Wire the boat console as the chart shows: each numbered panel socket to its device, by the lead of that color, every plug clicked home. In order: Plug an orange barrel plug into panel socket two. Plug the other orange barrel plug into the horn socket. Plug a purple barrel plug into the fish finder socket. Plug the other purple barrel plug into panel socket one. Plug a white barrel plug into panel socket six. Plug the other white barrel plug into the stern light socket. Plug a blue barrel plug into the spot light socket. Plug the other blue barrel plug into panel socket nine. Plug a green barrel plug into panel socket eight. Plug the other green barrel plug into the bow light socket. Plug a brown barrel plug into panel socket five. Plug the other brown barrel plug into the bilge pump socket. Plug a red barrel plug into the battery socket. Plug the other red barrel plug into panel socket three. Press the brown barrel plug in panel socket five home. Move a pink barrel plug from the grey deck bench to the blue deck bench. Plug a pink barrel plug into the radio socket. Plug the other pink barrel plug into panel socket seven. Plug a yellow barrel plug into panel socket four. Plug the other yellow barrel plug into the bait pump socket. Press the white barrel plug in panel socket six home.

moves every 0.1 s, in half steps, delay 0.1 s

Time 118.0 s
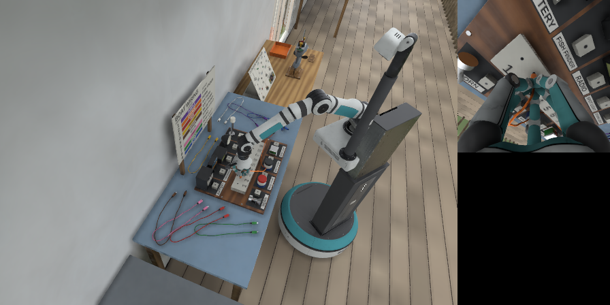C548 R533823498500600500537500593000t500492643i507497644m505505643r498507644l492497644e619711523

R500512498
R500518500
R502522502
R504524501
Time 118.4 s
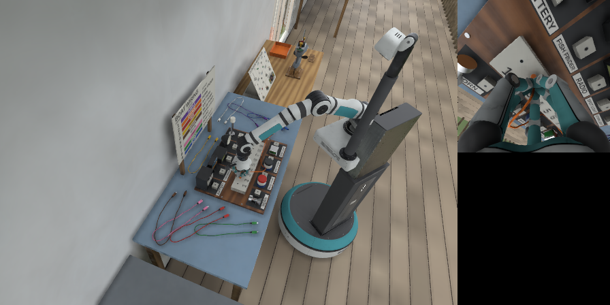C548 R532825498499600500537501593000t500492643i507497644m505505643r498507644l492497644e619712523

R504524501
R504518501
R504516501
R504506501
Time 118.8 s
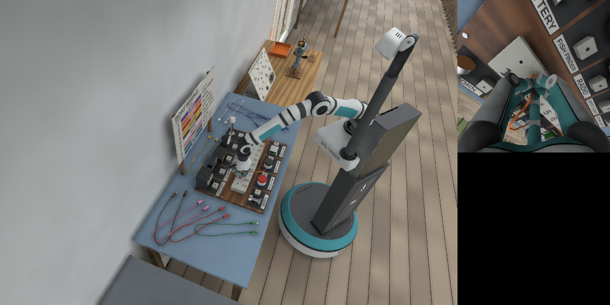C548 R532826498499600500537501593000t500492643i507497644m506505643r498508644l493497644e618713523

R504498501m478472466
R504496501
hold
hold
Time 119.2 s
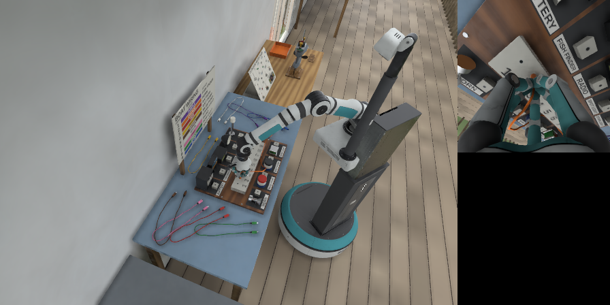C548 R532825498500600500537500593000t500492643i507497644m506505643r498507643l493497644e619712523

Rt500523482i467512467m479474469r517471468l532512468
Rt500518488i473510476m482479478r514476477l527510477
Rt500517489i474509478m483480480r513477479l525509479
Rt500517488r513477478l526509478
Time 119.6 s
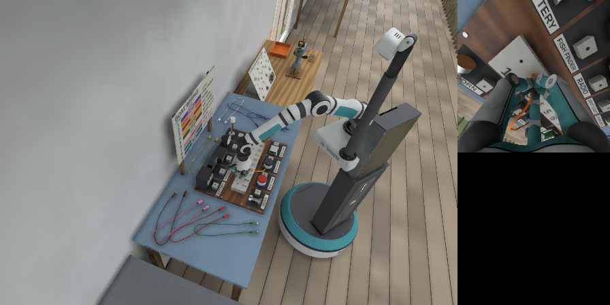C548 R533825498500600500537500593000t500492643i507497644m506505643r498508644l492496644e619712523

Rm483480479l526510478
hold
hold
hold
R504502501
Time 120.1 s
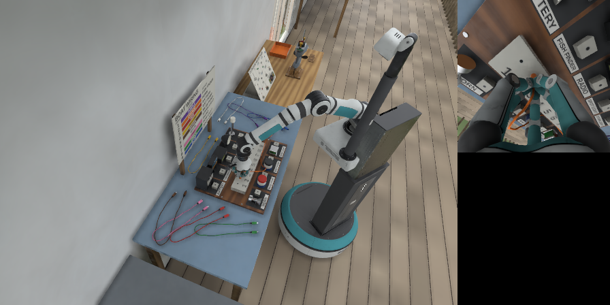C548 R533825498500600500537500593000t500492644i507497644m506505643r498508644l492496644e619712523

R504506501l525510478
R504504501t500511492i482507485m488487487r508484486l517507486
R504500501t500497499i499501496m498501497r498498497l501502496
R504498501t500488503i512497502m506511503r490508503l489498502
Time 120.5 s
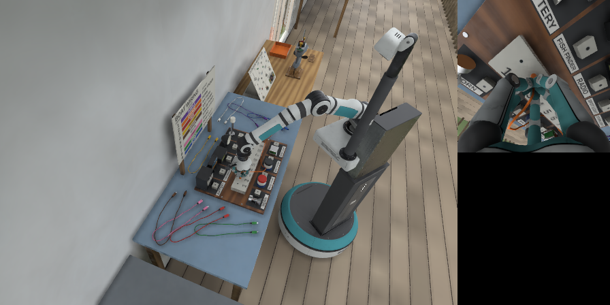C548 R533825498500600500537500593001t500491643i508497644m506505643r497508643l491496644e619712523

R504496501t500487503i514496503m507513504r489510503l487497503
R502492500t500490503i513497504m507512505r491510504l487497504
R500490500t500496501i506499502m503505502r496505502l494498502
R502490500i501500500r499501500l499500500
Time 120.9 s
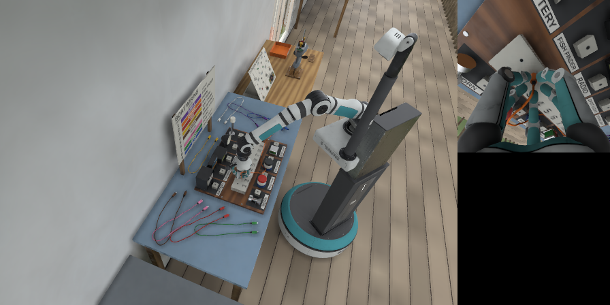C548 R533825498500600500537500593027t500478646i521493647m513517647r487517647l479493647e619712523

R502488502l501500500
R502480502t500501500
R502472500
R502464500
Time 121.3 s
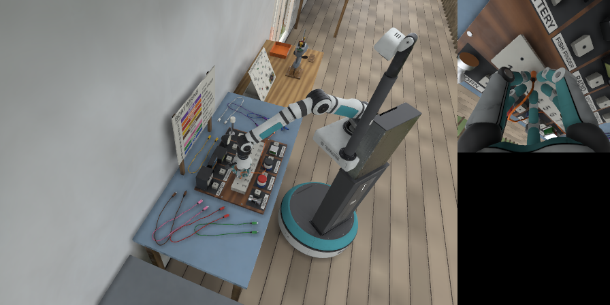C548 R533822498500600500537500593027t500478647i521493646m513518647r487518646l479493647e620710523

R502454500
R502446502
R504450501
R502468502
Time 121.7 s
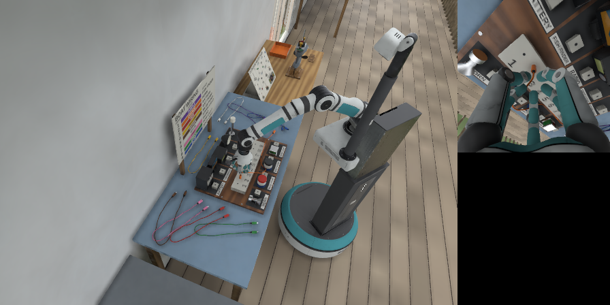C548 R533812498499600500537500593027t500479647i521493646m513518647r487518646l480493647e622705524

R502488500
hold
hold
hold
R502498502 B500503500
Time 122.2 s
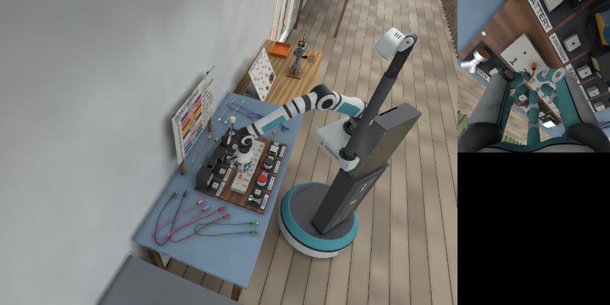C548 R533809498500600500537500593027t500479647i521493646m513518647r487518646l480493647e623704524

B500509500
B500515500
B500521500
B500526500
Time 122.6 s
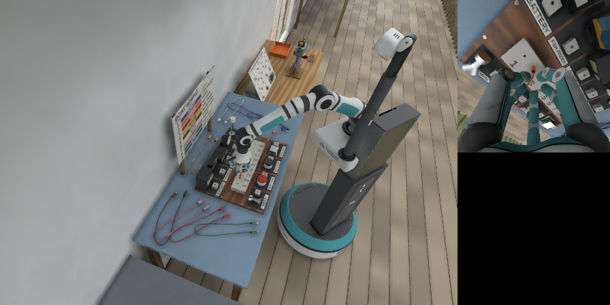C548 R530809497500600500537500593027t500479647i521493646m513518647r487518646l480493647e620704522

B499531500
B499536500
B500541500
B500544500
